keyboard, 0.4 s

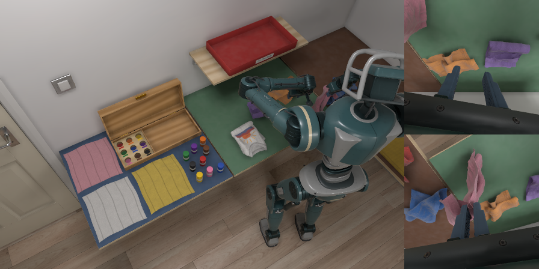R 702 1353 1132, -10 96 27, -95 -1 -32, 9. L 510 1368 1125, -5 92 38, -99 0 -15, 40. Base. Camera 1570, 2 84 54, 100 -2 0

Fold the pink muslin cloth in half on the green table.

R> a7 r49 w10 i2 e3 x5 L> a5 r2 s8 i7 e4 j1
